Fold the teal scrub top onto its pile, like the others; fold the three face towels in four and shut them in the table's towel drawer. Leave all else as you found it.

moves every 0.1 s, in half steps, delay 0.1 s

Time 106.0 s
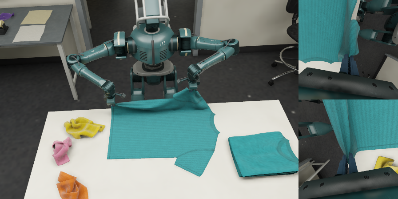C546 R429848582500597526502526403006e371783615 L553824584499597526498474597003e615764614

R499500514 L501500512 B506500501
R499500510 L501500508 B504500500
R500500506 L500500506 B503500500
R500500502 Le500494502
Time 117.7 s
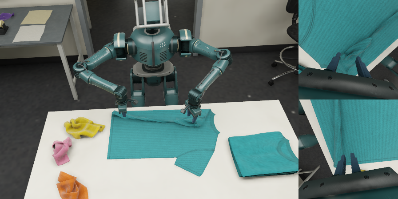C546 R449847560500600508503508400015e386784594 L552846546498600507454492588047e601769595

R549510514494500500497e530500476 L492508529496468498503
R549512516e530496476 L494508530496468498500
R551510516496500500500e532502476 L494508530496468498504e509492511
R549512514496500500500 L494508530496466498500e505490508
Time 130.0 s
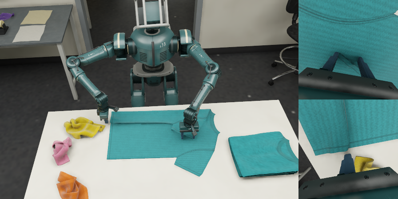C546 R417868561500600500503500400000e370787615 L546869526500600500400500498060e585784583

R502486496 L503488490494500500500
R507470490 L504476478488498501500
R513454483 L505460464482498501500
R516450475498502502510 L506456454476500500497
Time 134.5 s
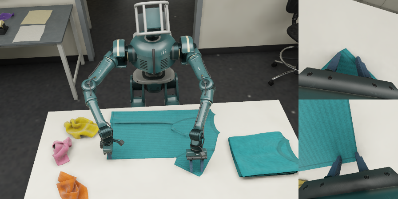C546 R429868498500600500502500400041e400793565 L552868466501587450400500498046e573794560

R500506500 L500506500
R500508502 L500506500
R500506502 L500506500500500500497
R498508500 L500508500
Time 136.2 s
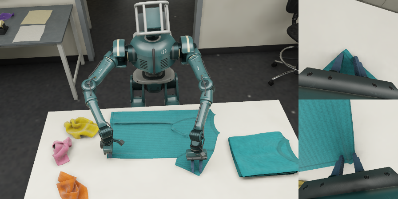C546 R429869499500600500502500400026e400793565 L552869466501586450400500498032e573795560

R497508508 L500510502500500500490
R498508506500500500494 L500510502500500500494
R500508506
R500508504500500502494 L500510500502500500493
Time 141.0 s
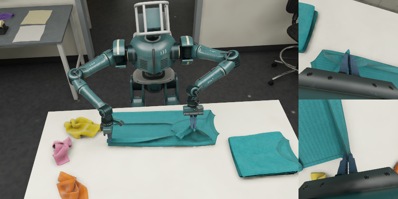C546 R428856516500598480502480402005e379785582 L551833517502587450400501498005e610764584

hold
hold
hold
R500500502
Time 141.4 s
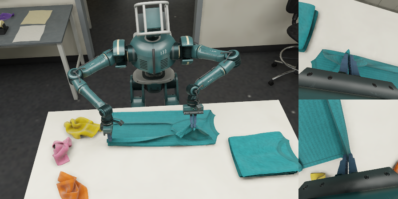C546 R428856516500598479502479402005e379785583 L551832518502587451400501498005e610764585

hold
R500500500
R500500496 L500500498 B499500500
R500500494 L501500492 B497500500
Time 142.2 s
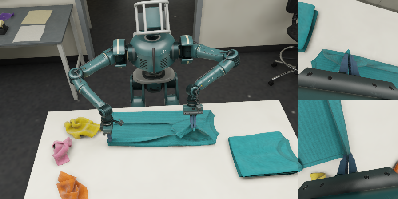C546 R428856516501598479502479402005e380786583 L551832517502587451400501498005e609764586

R500500472 L500498474e489496489 B486500499
R500500470 L500500472e487500487 B485500499
R500500470 L502500468e487500487 B485500500
R500500468 L500500468 B484500500
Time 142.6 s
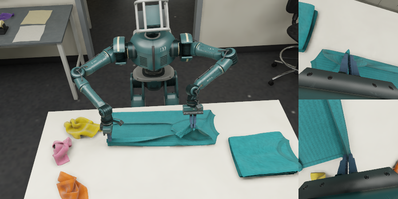C546 R428856516501598479502479402005e383786586 L551832517502587451400501498005e606763589

R500500468 L500500470 B484500500
R500500470 L500500472 B485500500
R500500472 L500498472 B486500500
R500500474 L502500474 B487500499
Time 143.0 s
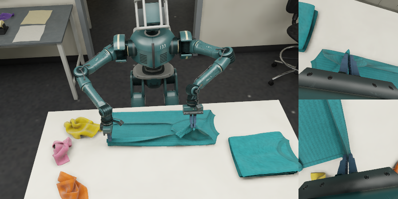C546 R428856516501598479502479402005e386786589 L551832517502587451400501498005e603764592

R500500478 L500500478 B489500499
R499500482498500502500 L499500482 B491500500
R501500488 L501502486 B494500500
R501500492 B496500500
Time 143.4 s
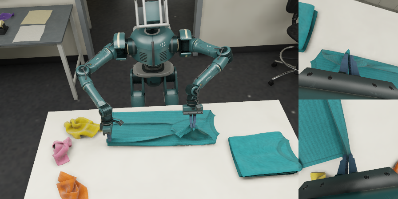C546 R428856517500598479502479402005e389787591 L551832517502587451400501498005e601765595

R500500496500500500500 L500500498
hold
hold
hold
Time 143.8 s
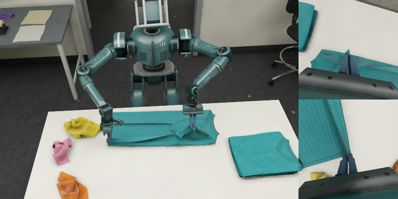C546 R428856517500598479502479402005e390787592 L551832517502587451400501498005e601765596

hold
hold
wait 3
L500502506
R500500502498500500500 L499504512
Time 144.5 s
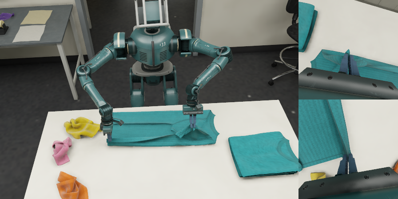C546 R428856517500598479502479402005e390787592 L551832517502587451400501498005e601765596

R500500504496500500500 L500506520
R502502504494500500500 L500506524
R502502504494500500500 L502508528
R502502506494500500500 L500508532
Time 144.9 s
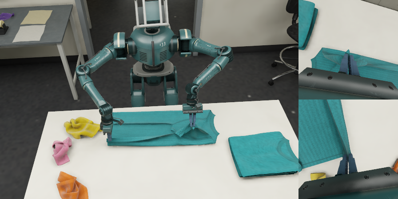C546 R428856517500597476502476403005e388787593 L551833521502587451400501498005e603765597

R499500508494498500500 L499510538
R499500508494498500500 L499512542
R501502508492500499500 L501512544
R501502508492500499500 L501512542500500502500e517500517
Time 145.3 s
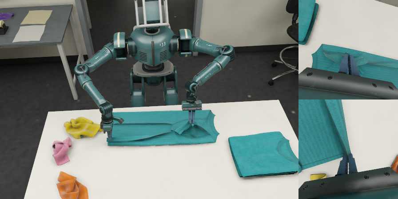C546 R428857519501596472502472404005e386787595 L550835529502587451400501498005e606766600

R501502508492500499500 L501512542e519498519
R502502506492500499500 L499514542
R500504506492500499500 L499520540
R500506506492500499500 L499526536
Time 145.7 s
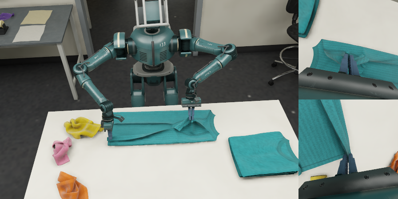C546 R428857520501594467502467406005e384787597 L551838538501587450400500498005e610766604

R500508506492500499500 L500530532
R500508506492500499500 L500534532502500500500
R500506506492500501500 L500534532
R502506506492500501500 L500532532504500498500
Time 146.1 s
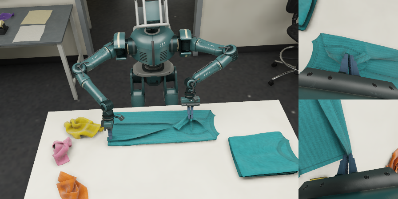C546 R428859521501592461502461408005e381788599 L550844545501587451400500498005e612770605

R500506506492500499500 L500532532
R500508506492500499500 L500532532502500500500e500512500
R500508506492500499500 L500534532e504512502
R502508506494500500500 L500532532502500500500
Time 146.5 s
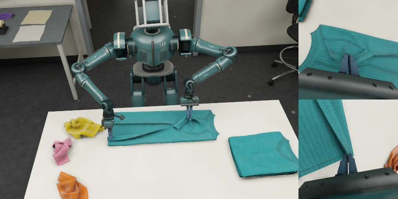C546 R428860523501590456502456410005e380789601 L550851552501588452400500498005e612773605

R500508506494500500500 L500532528506500500500
R500508504 L498530522506500500500
R498508504496500500500 L499528518506500500500
R500508504496500500500 L499524516506500500500
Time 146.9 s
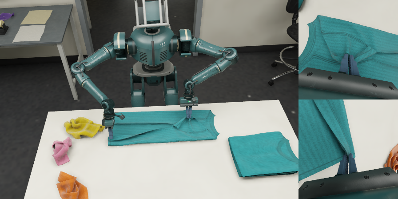C546 R428862524501588452502452412005e379790603 L550858558501589455400500498005e613776605

R500508504 L501518512e506520504
R500506502 L501514510502500500500e506526506
L500510506502500500500
hold
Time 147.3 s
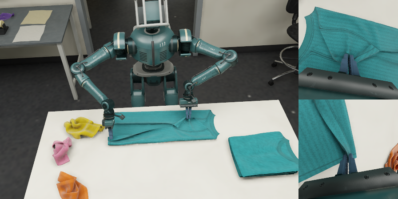C546 R428863525502587451502451413005e378791604 L550862560501590457400500498005e613780606

hold
hold
R500500500498500502500
hold
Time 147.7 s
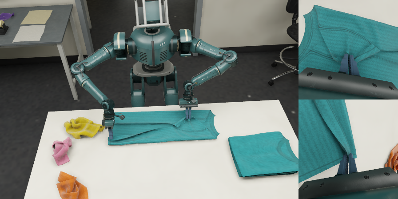C546 R428863525501587450502450413005e378791604 L550862561501591458400500498005e613780606

R502500500500500500500
hold
hold
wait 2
R499502510 L502504500502500500500
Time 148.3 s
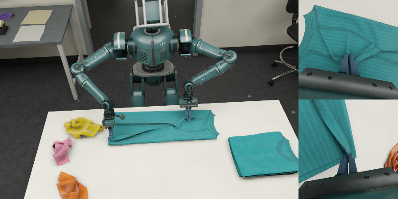C546 R428863524501587450502450413005e378791604 L550862561501591458400500498005e613780606

R501502518 L502510502506500498500
R500504522 L500514504508500499500
R500504520498500500500 L500512502506500500500
R499504514 L500508500504500500500
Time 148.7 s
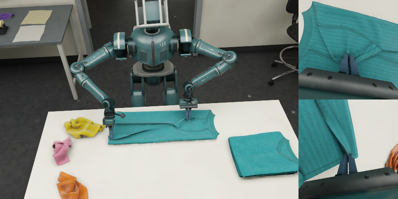C546 R428864528501587450502450414005e377791605 L550864561501592461400500498005e613780605

hold
hold
R500500500
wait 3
R500500500500500500519 L500500500500500500528
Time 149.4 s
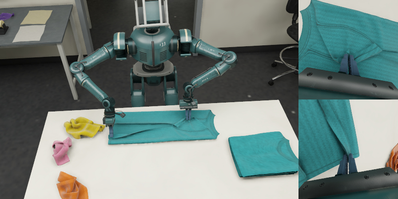C546 R428864529501586449502449414005e376792606 L550865561501593462400500498005e612781605

hold
hold
hold
hold
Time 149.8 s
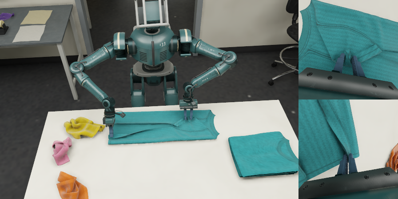C546 R428864529501586449502449414005e376792606 L550865561501593462400500498029e612781605

hold
hold
hold
hold
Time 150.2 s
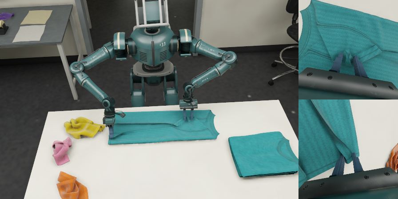C546 R428864529501586449502449414024e376792606 L550865561501593462400500498033e612781605

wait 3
R500496504504500500500 L500496502502500500500
R500492506510500501500 L500492504506500500500
R499486510514500501500 L500488506510498501500
R499484512518500501500 L502484506512498501500
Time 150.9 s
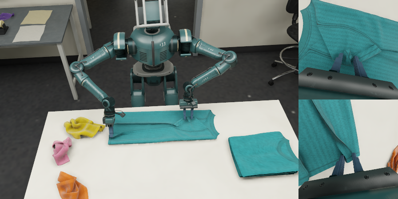C546 R428863530501588453502453412024e376791606 L550864562501594465400500498033e612780605

R499480516522500502500 L501482508514500501500
R503478516524498500500 L499480508516500501500
R513480515524498500500 L498482502516500499500
R525484512522500500496e522484472 L496484494514500499504
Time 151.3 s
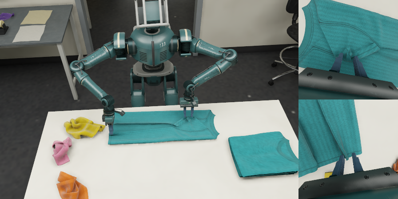C546 R429859533501595468503468405024e377788604 L550860563501597475400500497033e613777605

R546492505516500501500 L494490479512500501500
R560498499512500501496 L492496471510500501505
R566502497510500501500 L493502465508500501500
R566500497508500501500 L495502465506500500503e478494478
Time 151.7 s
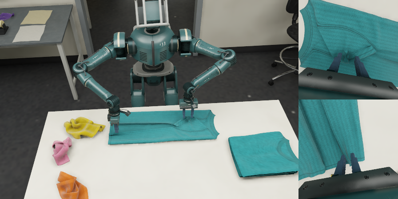C546 R439857534500598479503479402016e383786597 L549858559501599483400500497039e610775602

R566500497508500501500 L495500465506500500500
R566500497508500499495 L493498465506500500500
R568500497508500499500 L493500465506500500500
R569500495508500501500 L493500465506500500505
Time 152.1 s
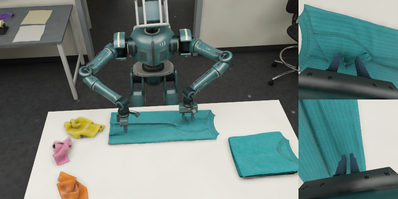C546 R453857534500599485503485401011e393787589 L547858551500599488400500497042e605775597

R569500495508500501500 L493500465506500500500
R566500497508500501496 L493500465506500500503
R566500497508500501500 L493500465506500500500
R566500497508500501500 L493500465506500500500
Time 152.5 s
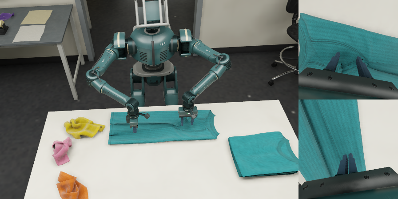C546 R467857533500600491503491400005e405788582 L546858544500600493400500497050e600776593

R562500497508500499500 L494500467506500500500
R556500496508500499495 L494500469506500500504
R548500498506500500500 L494500475506500500500
R542500499504500500500 L496500480504500500500
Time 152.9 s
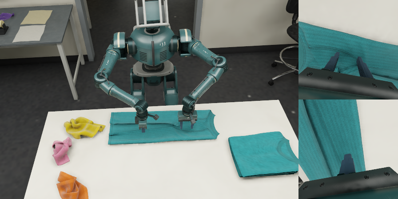C546 R480857533500600497503497400000e418790577 L545858537500600498400500497054e595778589

R534500499504500500500 L497500482502500500500
R526500498 L499500486502500498500
R514500499502500500500 L499500492
hold
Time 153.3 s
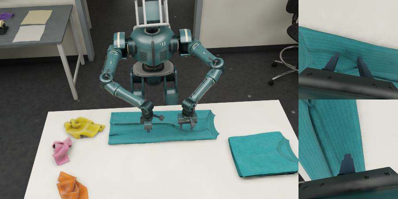C546 R486857532499600500503500400000e425790576 L544858534500600500400500497054e591779587

R500498500
hold
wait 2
R498506500 L500504500
R498510500 L500508502
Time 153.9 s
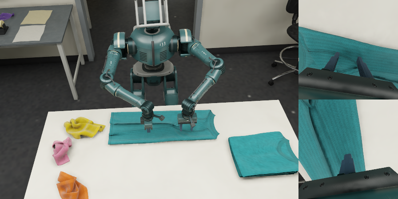C546 R486857532499600500503500400000e426790576 L544858534500600500400500497054e591779587

R496514502 L500514504e496500498
R496516502e496500502 L502516504
R494520504 L500516504
R496520502 L500518506500502502500
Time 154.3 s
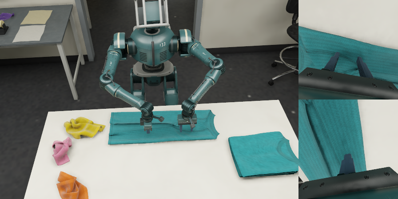C546 R485860533499600500503500400000e426792576 L544861534500600500400500497054e590779587

R494524504500502498500 L500522506
R494524502 L502522506
R490524503 L499522508
R486522505 L499520512502500500500
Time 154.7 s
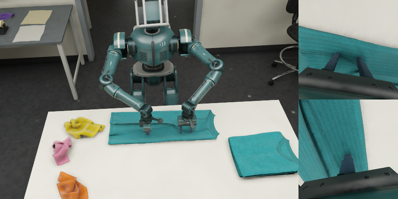C546 R484865533500600500502500400000e425793576 L544866536500600500400500498054e591781587

R479514508 L501514518
R471506512 L500504524
R465500513 L500500528
R463500513 L500500528
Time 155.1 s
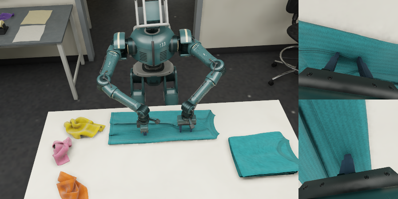C546 R479868535500600500502500400000e421794577 L544868540500600501400500498054e592782587

R463500511 L500500528
R463500511 L500500528
R461500507 L498500528
R460500503 L500500526
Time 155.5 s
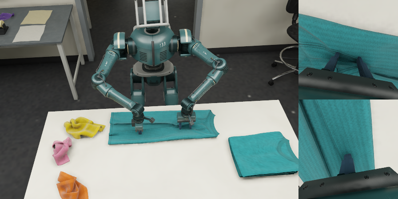C546 R472868537500600500502500400000e413794579 L544868546500600500400500498054e595782589

R460500499 L500500524
R462500499 L500500524
R460500499 L500500526
R460500499e484498505 L502500524e510490507
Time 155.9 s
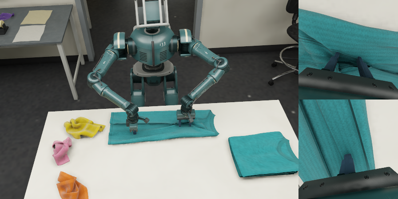C546 R463868537500600500502500400000e406793582 L544868551500600500400500498054e598781591

R460500499 L502500524
R462500499 L502500522
R476500500 L501502516
R492500499
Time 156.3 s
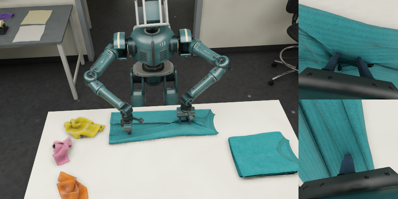C546 R455868537501600500502500400000e401792585 L544868556500600500400500498054e600780593

hold
hold
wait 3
R484500499 L499500510
R468500500 L500500520
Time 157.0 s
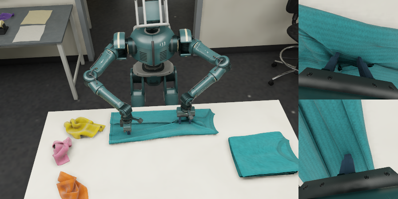C546 R455868537500600500502500400000e400792585 L544868556500600501400500498054e600780593

R458500499 L502500524
R460500499 L500500524
R460500499 L502500524
R460500499 L502500524
